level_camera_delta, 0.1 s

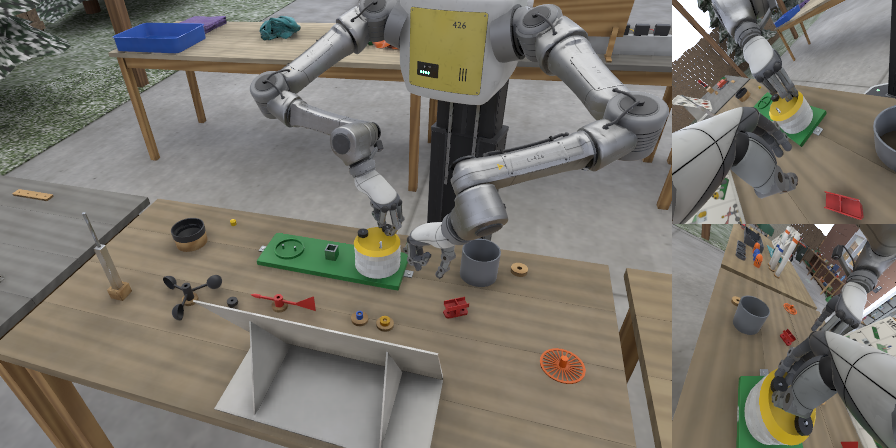R 75 725 967, 0 100 1, 61 1 -79, 17, tips 16 34 134, 26 68 136, 7 66 134, -11 47 60. L 157 716 796, 0 100 1, 75 1 -67, 33, tips 15 -26 134, 26 -75 135, 7 -75 136, -11 -44 71. Base. Camera 847, -4 59 81, 100 7 0

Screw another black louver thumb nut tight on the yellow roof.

R502500500498557501485t501514496i499492497m500496498r500499500 L501500501500500500501t500500499i500500500m500500500r500500500 B500500500
